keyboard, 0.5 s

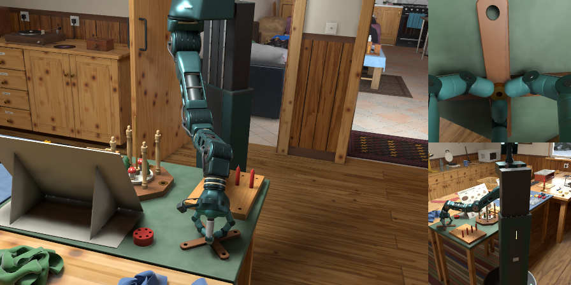R 27 714 1009, 0 100 0, 13 0 99, 15, tips 0 -16 135, 13 8 135, -13 8 135. Base. Camera 1502, 2 38 92, 100 -5 0

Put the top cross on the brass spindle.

> r5 w1 x14 B 1 0 0.0
